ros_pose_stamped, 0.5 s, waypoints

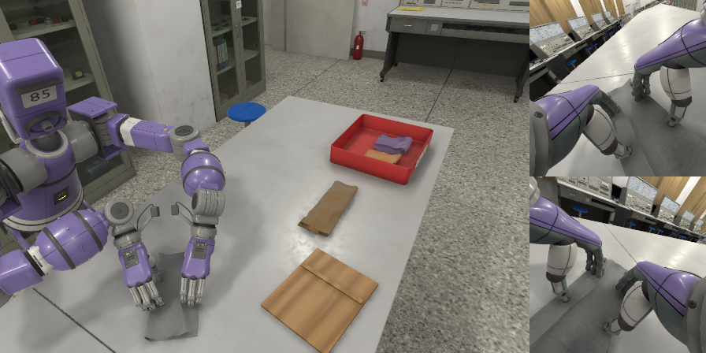R 575 -89 818, 18 14 -97, 72 -69 4, 62, tips 15 8 125, 21 85 125, 4 85 125, -12 86 121. L 637 -41 818, -17 -15 -97, -53 85 -4, 63, tips 15 -8 124, 21 -85 126, 4 -86 125, -13 -86 121. Base. Camera 1104 -385 1543, -44 68 -59, 85 52 -4
right_pose: {position: {x: 0.5753, y: -0.0891, z: 0.8181}, orientation: {x: -0.914, y: -0.390, z: -0.113, w: 0.027}}
right_gripper: {position: 0.0625}
right_thumb: {thumb_x: 0.0153, thumb_y: 0.0079, thumb_z: 0.1246}
right_index: {index_x: 0.0207, index_y: 0.0853, index_z: 0.1255}
right_middle: {middle_x: 0.0041, middle_y: 0.0854, middle_z: 0.1249}
right_ring: {ring_x: -0.0123, ring_y: 0.0862, ring_z: 0.1213}
left_pose: {position: {x: 0.6368, y: -0.0414, z: 0.8176}, orientation: {x: 0.272, y: -0.955, z: 0.050, w: 0.104}}
left_gripper: {position: 0.0628}
left_thumb: {thumb_x: 0.0149, thumb_y: -0.0078, thumb_z: 0.1244}
left_index: {index_x: 0.0209, index_y: -0.0855, index_z: 0.1255}
left_middle: {middle_x: 0.0040, middle_y: -0.0858, middle_z: 0.1251}
left_ring: {ring_x: -0.0127, ring_y: -0.0859, ring_z: 0.1214}
base: {forward: 0.0000, left: 0.0000, turn_left: 0.000}

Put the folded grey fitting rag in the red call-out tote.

right_pose: {position: {x: 0.5754, y: -0.0891, z: 0.8162}, orientation: {x: -0.914, y: -0.390, z: -0.112, w: 0.027}}
right_gripper: {position: 0.0535}
right_thumb: {thumb_x: 0.0153, thumb_y: 0.0115, thumb_z: 0.1246}
right_index: {index_x: 0.0207, index_y: 0.0808, index_z: 0.1255}
right_middle: {middle_x: 0.0043, middle_y: 0.0808, middle_z: 0.1258}
right_ring: {ring_x: -0.0124, ring_y: 0.0811, ring_z: 0.1213}
left_pose: {position: {x: 0.6369, y: -0.0414, z: 0.8165}, orientation: {x: 0.273, y: -0.955, z: 0.049, w: 0.104}}
left_gripper: {position: 0.0530}
left_thumb: {thumb_x: 0.0150, thumb_y: -0.0128, thumb_z: 0.1244}
left_index: {index_x: 0.0209, index_y: -0.0810, index_z: 0.1255}
left_middle: {middle_x: 0.0040, middle_y: -0.0813, middle_z: 0.1250}
left_ring: {ring_x: -0.0127, ring_y: -0.0809, ring_z: 0.1214}
base: {forward: 0.0000, left: -0.0002, turn_left: 0.000}
